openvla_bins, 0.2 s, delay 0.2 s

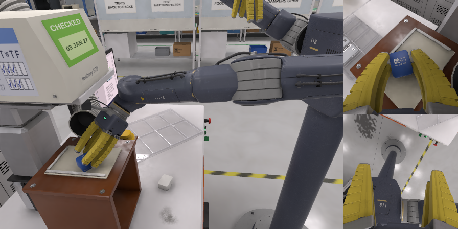R 261 -335 762, 4 86 50, -13 -49 86, 110. L -252 126 626, -58 81 -7, -61 -37 70, 44. Camera 691, -4 -86 -50

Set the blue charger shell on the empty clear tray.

128 128 128 128 128 128 255 131 119 126 128 128 128 90
